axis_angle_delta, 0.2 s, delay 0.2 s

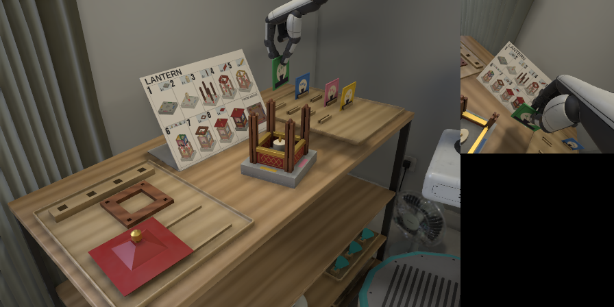R 636 76 287, 9 0 -100, 100 -2 9, 0, tips 22 58 176, 33 78 178, 8 78 178, -14 60 80, -31 60 72. Base. Camera 130 1059 585, 51 -70 -49, -82 -56 -6

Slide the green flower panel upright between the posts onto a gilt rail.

position: -1.2 9.4 1.0; rotation: 0.25 0.22 0.95 2.8; thumb: 0.2 1.8 -0.6; index: -0.2 -0.8 -0.3; middle: -0.1 -0.8 -0.4; ring: 0.0 0.0 0.0; little: 0.1 -0.1 0.0
